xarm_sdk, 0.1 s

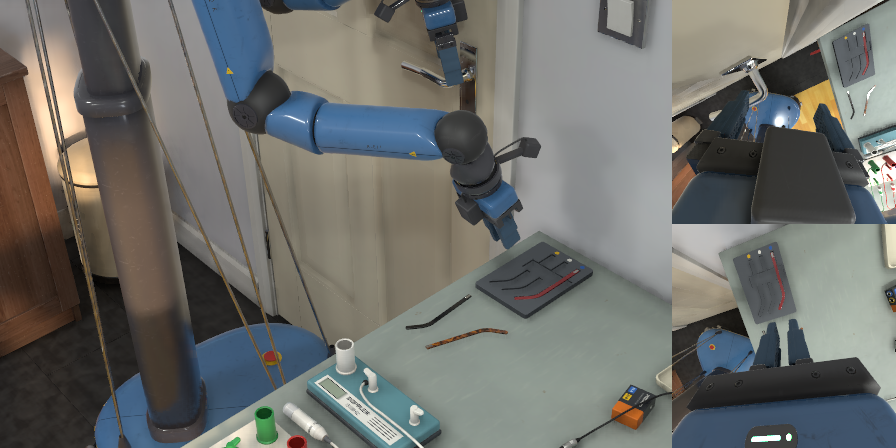R 499 -360 947, 34 18 -92, 48 -88 1, 16. L 461 -35 1078, 21 0 -98, 0 -100 0, 94. Camera 209 -1690 1947, 2 81 -58, 100 -6 -6
right.set_servo_cartesian([498.7, -360.1, 946.9, 179.4, -22.8, 28.7])
right.set_gripper_position(142)
left.set_servo_cartesian([460.7, -35.2, 1077.7, -179.9, -11.9, 0.0])
left.set_gripper_position(850)

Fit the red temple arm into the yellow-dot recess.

right.set_servo_cartesian([539.6, -335.8, 931.0, 180.2, -28.6, 30.8])
right.set_gripper_position(106)
left.set_servo_cartesian([459.4, -52.0, 1078.4, -179.9, -11.9, 0.0])
